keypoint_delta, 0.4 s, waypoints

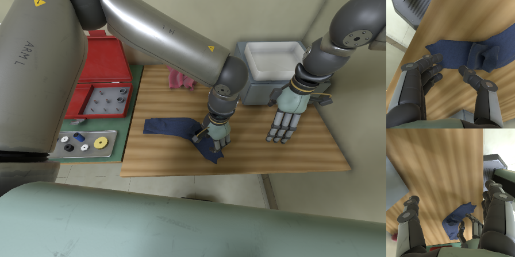R 274 421 296, -1 100 1, -14 1 -99, 126, tips 0 -76 145, 23 74 147, 0 73 147, -23 74 147. L 71 511 266, -2 100 2, -59 -2 81, 32, tips 0 25 145, 23 -24 146, 0 -24 146, -23 -24 147. Base. Camera 585, 0 85 53, 100 0 0

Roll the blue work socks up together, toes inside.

R500500500t500500500i500500500m500500500r500500500 L516540478498499502493501509t500501500i500501500m500501500r500500500 B500500500
